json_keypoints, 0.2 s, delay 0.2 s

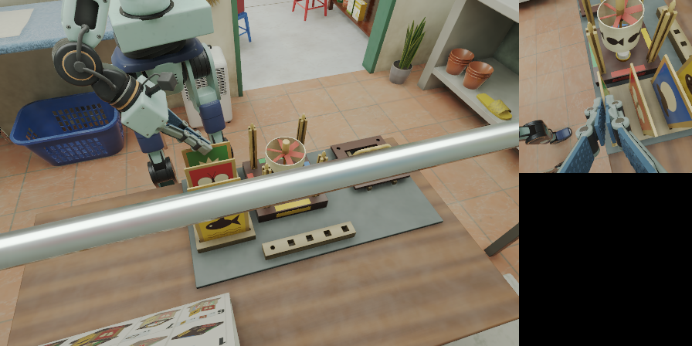R 485 -7 946, 13 57 -81, 99 -17 4, 3. Camera 978 -85 1434, -58 26 -77, 42 91 -1
{"arm": {"points": [469.6, -75.4, 1043.2, 473.9, -4.8, 945.6, 496.6, -8.6, 946.5]}}

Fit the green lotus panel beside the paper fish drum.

{"arm": {"points": [469.5, -75.1, 1057.2, 475.2, -4.8, 959.6, 495.2, -8.2, 960.5]}}
